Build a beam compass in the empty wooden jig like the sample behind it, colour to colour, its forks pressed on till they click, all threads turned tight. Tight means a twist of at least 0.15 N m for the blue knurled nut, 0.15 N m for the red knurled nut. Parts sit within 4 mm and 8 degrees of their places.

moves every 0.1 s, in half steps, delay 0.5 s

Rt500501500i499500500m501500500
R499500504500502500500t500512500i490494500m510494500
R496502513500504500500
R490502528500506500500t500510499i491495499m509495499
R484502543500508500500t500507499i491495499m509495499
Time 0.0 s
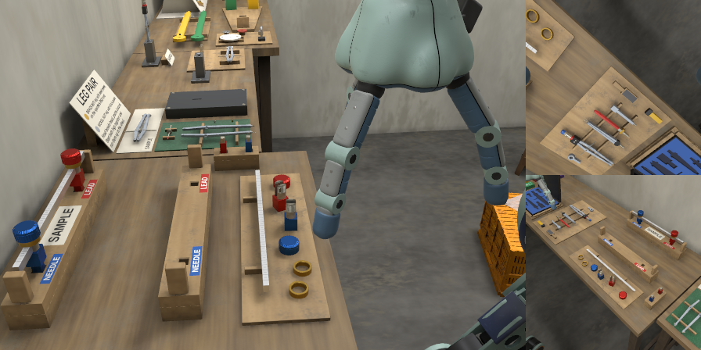C531 R529557339500600499526499403142t500418647i571541647m429541647e595473390

R477504556500510500500t500506500i490495500m510495500
R475506564500512500500t500505500i490494500m510494500
R475506568500512500500t500506500i489494500m511494500
R473508570502510500500t500507500i490494500m510494500
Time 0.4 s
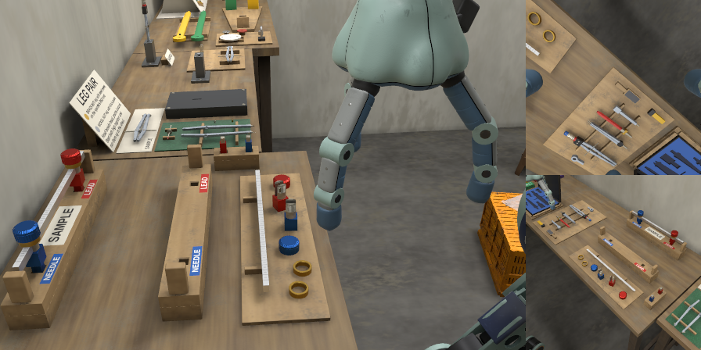C531 R528557341500600499524499403126t500429647i561535647m439535647e595473391

R472510573502510500500t500508500i490494500m510494500
R473510570502512500500t500509500i490494500m510494500
R473510568500512500500t500509500i490494500m510494500
R473512570500512502500t500509500i490494500m510494500
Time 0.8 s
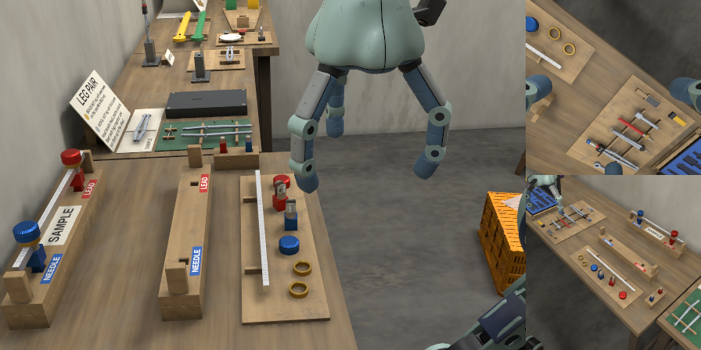C531 R523558353500600499516499401103t500437647i550529647m450529647e596472394

R472514573502512502500t500511500i490494500m510494500
R473514568502510500500t500512500i496497500m504497500
R473516568502510500500t500512500i496497500m504497500
R473516570502512500500t500512500i497498500m503498500
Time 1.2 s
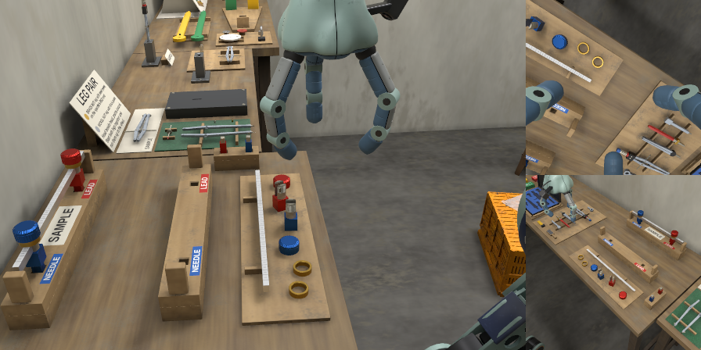C531 R517560369501600499507499400078t500447646i538522647m462522647e595471398

R474516572500512500500t500505498i490495497m510495497
R473518570500512502500t500520492i471484485m529484485
R473520568502510502500t500507498i491495497m509495497
R473522570502510500500t500517494i484491491m516491491
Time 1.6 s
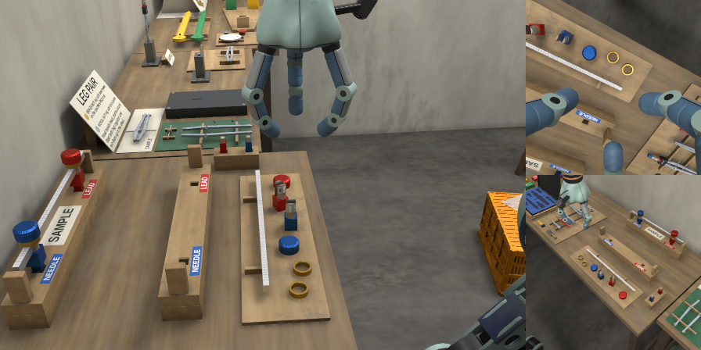C531 R512563385501600499499499400054t500461647i529516647m471516647e592472401

R473520570500512500500t500491505i517509508m483509508
R471522571500512500500i516509507m484509507
R471524571502512500500
R473524570502512502500t500496501
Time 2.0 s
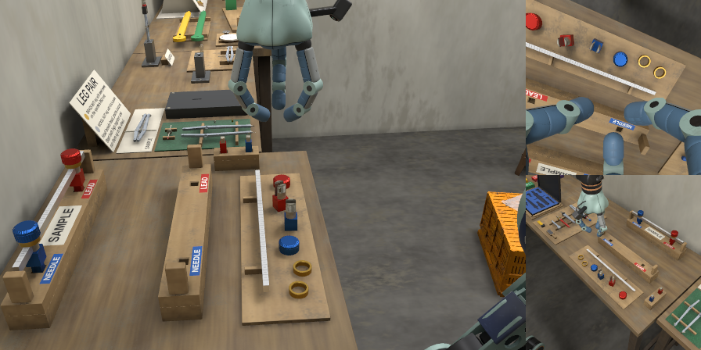C531 R506567401500600499490499401015t500478642i510506640m490506640e588474404

R473524570500510502500
R473526570500510500500
R473526568502512500500
R473526568502512502500
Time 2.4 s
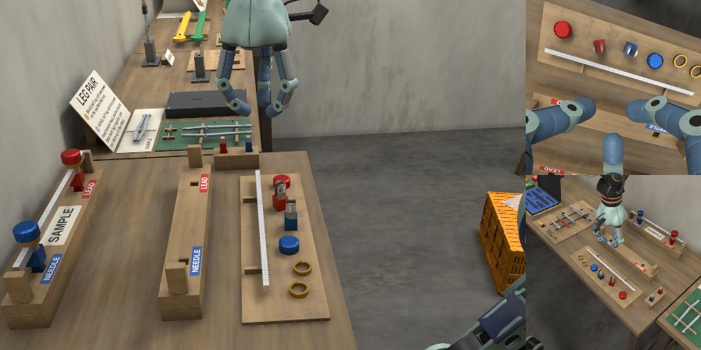C531 R500572416501600499481499402035t500473646i521512646m479512646e581478408

R473526570502510502500
R473528570500510500500
R473530570500512500500
R473530568502512502500
